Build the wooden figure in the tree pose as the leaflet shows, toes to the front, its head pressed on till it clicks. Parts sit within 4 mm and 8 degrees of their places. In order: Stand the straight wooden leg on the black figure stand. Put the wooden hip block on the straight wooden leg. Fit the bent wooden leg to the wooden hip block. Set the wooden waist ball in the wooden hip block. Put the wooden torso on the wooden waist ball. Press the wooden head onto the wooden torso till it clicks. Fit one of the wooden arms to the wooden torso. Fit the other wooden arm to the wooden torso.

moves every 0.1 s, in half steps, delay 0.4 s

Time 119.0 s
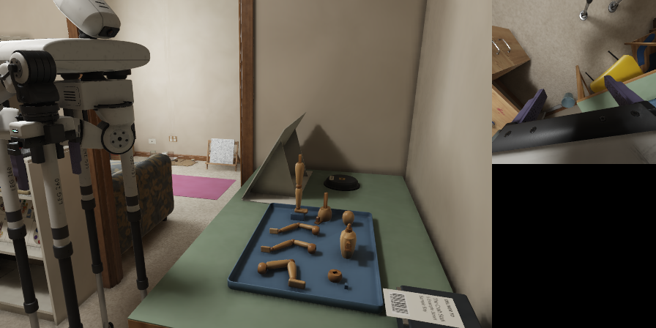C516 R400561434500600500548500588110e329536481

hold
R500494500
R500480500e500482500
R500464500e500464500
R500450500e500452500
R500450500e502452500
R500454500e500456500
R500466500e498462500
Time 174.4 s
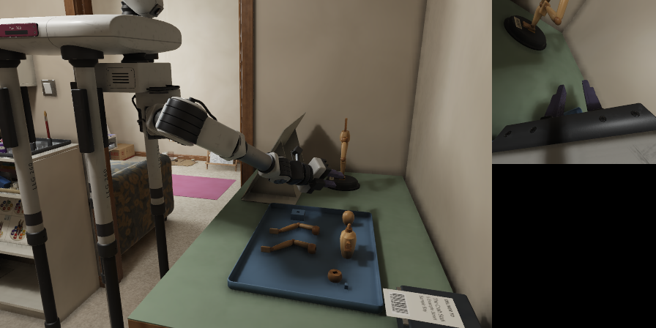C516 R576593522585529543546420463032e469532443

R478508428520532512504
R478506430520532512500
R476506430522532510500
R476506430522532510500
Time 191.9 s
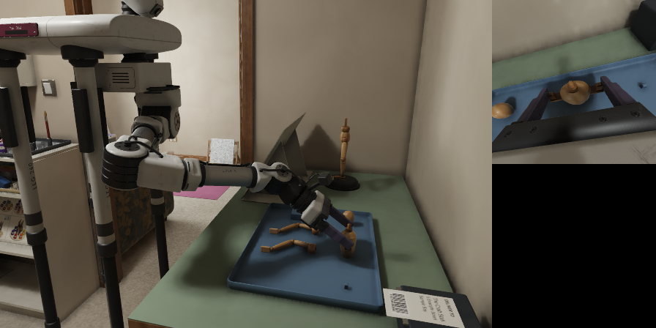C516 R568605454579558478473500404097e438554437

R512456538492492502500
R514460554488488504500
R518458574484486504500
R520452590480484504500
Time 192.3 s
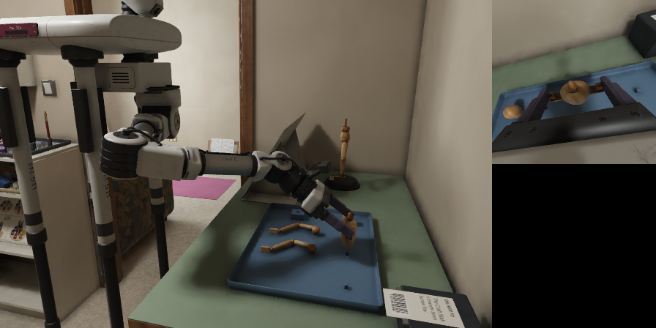C516 R569597455579558479474499403097e438548437

R522450602482484504500
R522448602484486504500
R524448602490490504500
R524448602492494502500
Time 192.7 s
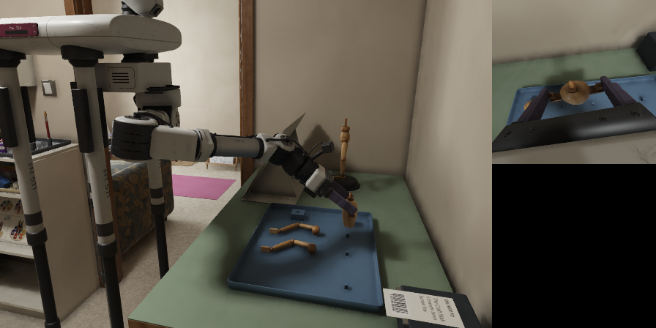C516 R572588467579558480482490402097e444540437

R524448604
R524448602498498500500
R524448602502500500500
R524448602
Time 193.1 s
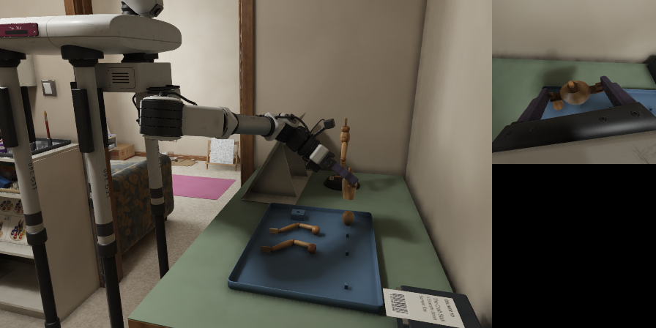C516 R576578488579558481491480402097e459530441

R522448602506504498500
R522448602508506498500
R522450602510508496500
R524448602510508496500
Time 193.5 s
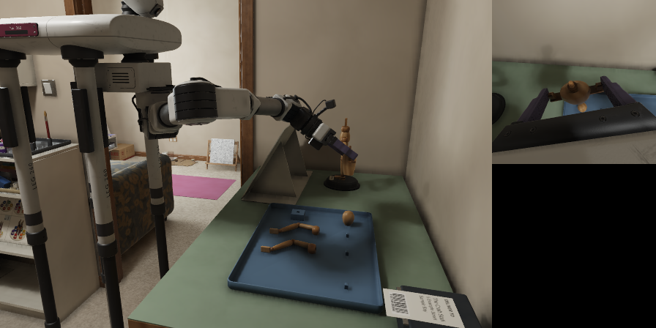C516 R581567509579558481492479403097e476523448

R524448602512508496500
R524448602512508496500
R522450602514510496500
R524448602516512494500e566510588
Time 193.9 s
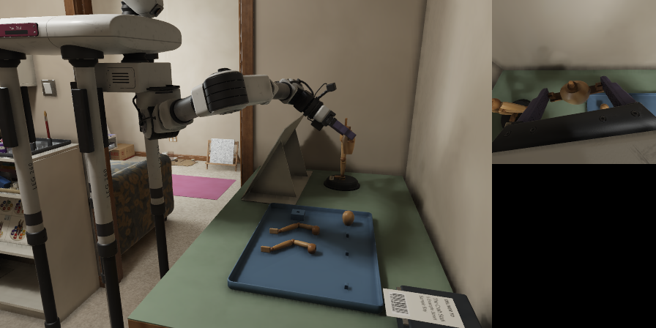C516 R585557530579558481487485402097e492518460

R522450598516512494500e560514588
R520456592514510494500
R516462574512508496500
R510470556510506496500
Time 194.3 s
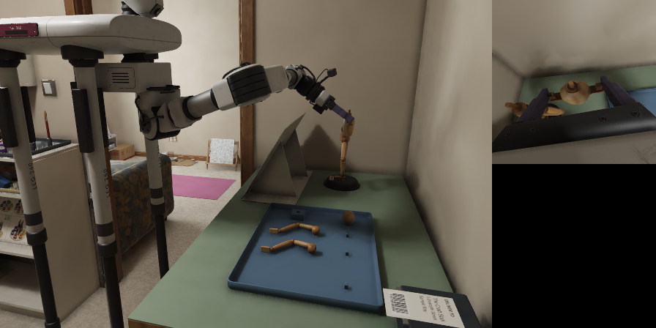C516 R590546551579558481480494402097e505515476

R504484530506504498500
hold
hold
hold
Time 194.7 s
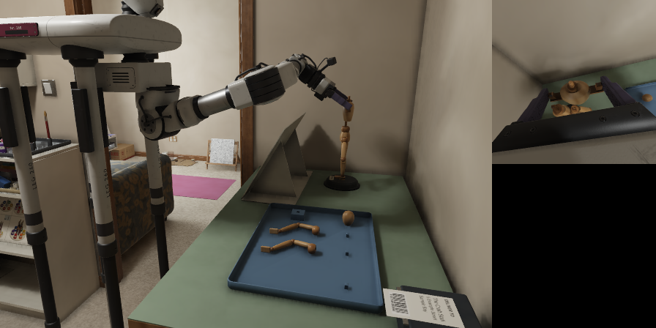C516 R594537568580557481473505404097e515516493

R500500500
hold
hold
R504502516
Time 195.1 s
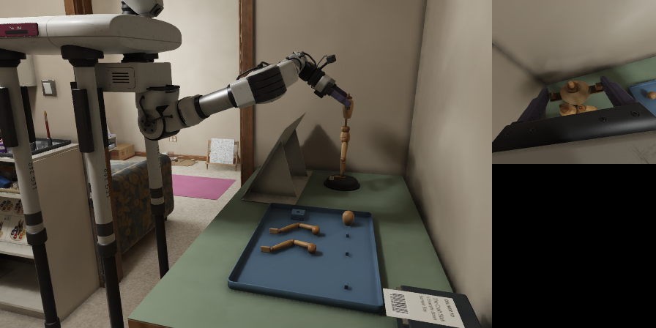C516 R594536571580557481472506404097e517516497

R508504534
R510506546
R508504548
R508504540
R506502532
R504502518
hold
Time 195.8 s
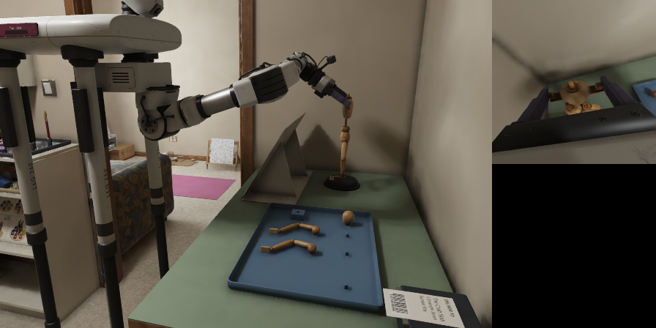C516 R595537576580557481472506404097e519516502

R500500500
hold
hold
R500502500
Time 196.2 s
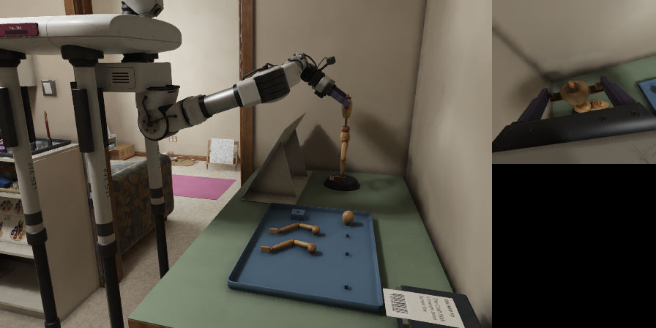C516 R596537583580557481472506404097e521517509

R500504498500498500500
R500508498
R500510500
R500510502
R500508502e498496498
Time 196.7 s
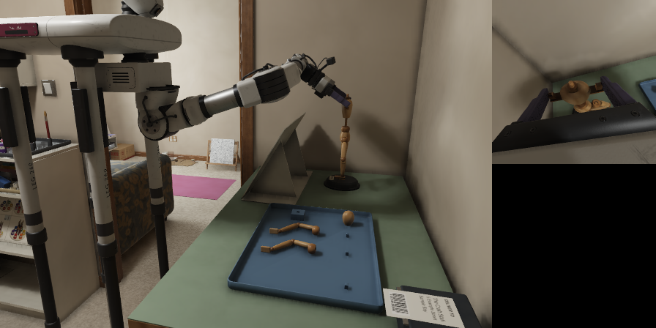C516 R597538583580557481472506404097e521517509

hold
hold
R500500500
hold
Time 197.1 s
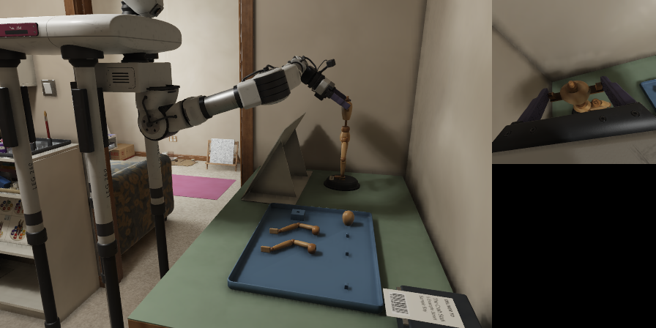C516 R597540583580557481473506404097e521518508

R500502500
R500516500
R500532502
R502534502
R500526502
R500514500
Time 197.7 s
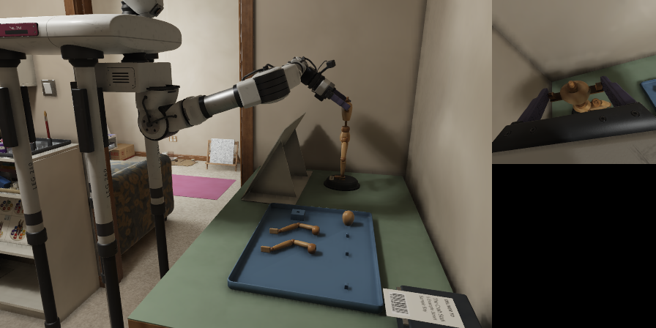C516 R597540583580557481473506404097e521517508

hold
R500502500
hold
R500502500500500502512
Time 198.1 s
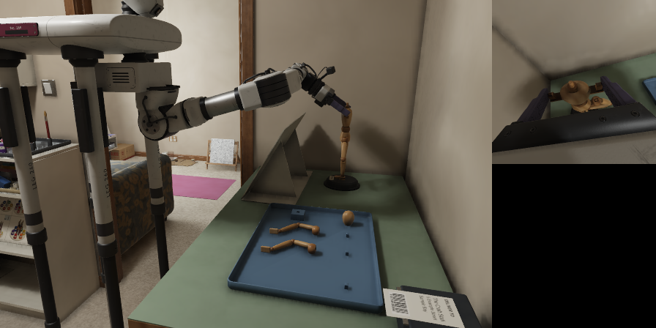C516 R597546583580557481473506404097e521520508

hold
hold
hold
hold
hold
